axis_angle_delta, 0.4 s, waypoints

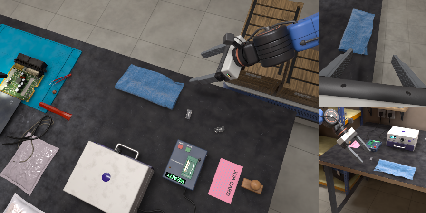R -477 -533 890, -70 -5 -72, 0 100 -8, 104. Camera -346 -953 1694, -24 28 -93, 92 37 -13

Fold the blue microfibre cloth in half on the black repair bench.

position: -4.5 -3.5 -5.4; rotation: 1.00 0.05 -0.02 4.5; gripper: 4.8
